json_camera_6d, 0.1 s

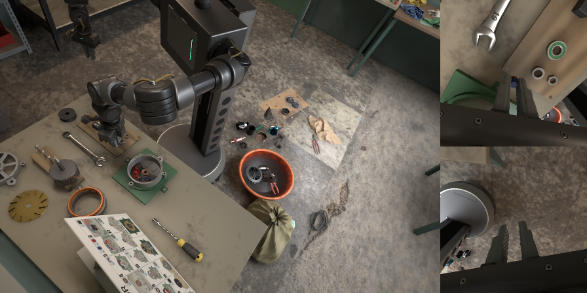R -612 -428 1200, -19 55 81, -94 -35 2, 18. L -419 -15 1018, -20 55 81, 22 -78 58, 11. Base. Camera 973, 18 -55 -81
{"right": {"position": [-0.612, -0.428, 1.200], "rotation": [-0.296, 0.757, -0.582, -0.937, -0.348, 0.023], "gripper": 0.018}, "left": {"position": [-0.419, -0.015, 1.018], "rotation": [-0.955, -0.295, -0.031, 0.224, -0.783, 0.581], "gripper": 0.011}, "base": [0.000, 0.000, 0.000]}

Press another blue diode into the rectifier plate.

{"right": {"position": [-0.612, -0.429, 1.200], "rotation": [-0.296, 0.757, -0.582, -0.937, -0.349, 0.023], "gripper": 0.018}, "left": {"position": [-0.377, 0.015, 0.993], "rotation": [-0.973, -0.217, -0.083, 0.131, -0.805, 0.579], "gripper": 0.000}, "base": [0.000, 0.000, -0.001]}
